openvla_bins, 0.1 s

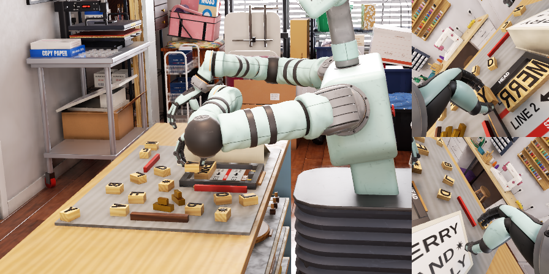R -61 -39 2069, 4 96 26, -99 7 -12, 52, tips 13 7 104, 18 72 105, 3 72 106. L -37 68 1861, 2 96 27, 97 5 -24, 35, tips 13 -13 104, 18 -61 105, 3 -61 106. Base. Camera 617, -3 -97 -26

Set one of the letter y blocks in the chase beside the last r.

128 128 128 128 128 128 166 128 128 128 128 128 128 128 128 128 132 129 127 128 125 127 66 128 128 128 128 128 128 128 128 128 128 128 128
